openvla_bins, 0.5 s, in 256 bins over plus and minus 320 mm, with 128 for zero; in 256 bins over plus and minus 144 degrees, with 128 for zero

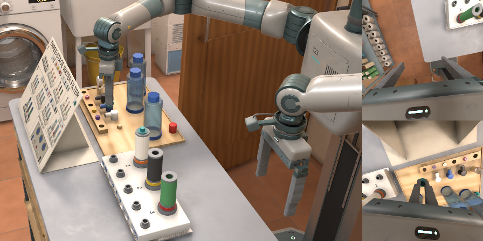R -244 -71 1786, -6 82 57, 0 -57 82, 14. L 217 161 1207, -6 82 57, -34 -55 76, 128. Base. Camera 1110, 6 -82 -57

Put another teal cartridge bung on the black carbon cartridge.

146 142 77 128 127 128 0 128 128 128 128 128 128 255 128 128 128
